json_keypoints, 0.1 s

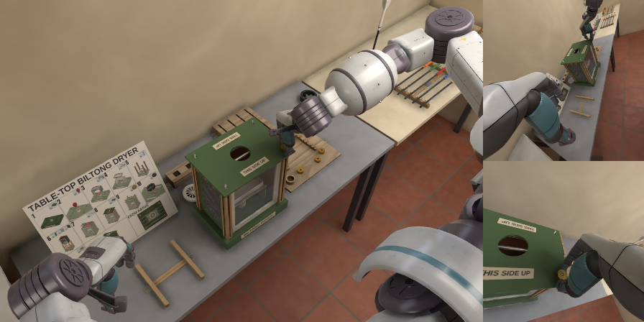R 597 -113 299, 0 -1 -100, 86 -50 0, 13, tips 20 35 153, 24 80 155, 9 55 87. L 457 520 439, 0 0 -100, -70 71 0, 77, tips 21 -9 154, 30 -106 155, 6 -107 154. Base. Camera 11 572 1241, 50 -43 -75, -65 -76 0
{"right": {"points": [597.2, -111.1, 418.7, 582.6, -104.4, 298.7, 610.7, -120.8, 298.8], "thumb": [19.8, 34.8, 153.3], "index": [23.9, 80.1, 154.6], "middle": [8.9, 55.5, 87.1]}, "left": {"points": [457.3, 520.0, 558.9, 423.4, 554.5, 439.0, 491.3, 485.8, 438.9], "thumb": [21.2, -9.4, 153.5], "index": [29.8, -106.1, 154.6], "middle": [6.2, -106.7, 154.4]}, "base": [0.0, 0.0, 0.000]}

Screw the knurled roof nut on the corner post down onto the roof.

{"right": {"points": [597.8, -110.9, 418.0, 582.6, -104.0, 298.0, 611.4, -120.8, 298.0], "thumb": [10.1, 35.8, 152.8], "index": [33.5, 80.0, 154.6], "middle": [8.9, 55.4, 87.2]}, "left": {"points": [457.3, 520.0, 559.0, 423.4, 554.5, 439.0, 491.3, 485.7, 439.0], "thumb": [21.2, -8.9, 153.5], "index": [29.8, -106.0, 154.6], "middle": [6.2, -107.1, 154.5]}}
